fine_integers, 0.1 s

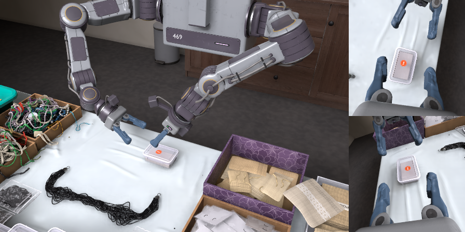R 385 -85 83, 1 90 -44, 100 -1 0, 72. L 385 9 105, 1 -58 -81, -100 -2 0, 72. Base. Camera 1078 405 714, -74 -38 -56, -45 89 -1
38541,-8465,8260,-15446,-15345,-9617,7200,38494,920,10470,18858,-18482,6011,7200,0,0,0

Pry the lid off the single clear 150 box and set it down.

38568,-8135,7763,-15328,-15348,-9587,7200,38503,481,9865,18628,-18602,6058,7200,-8,1,0
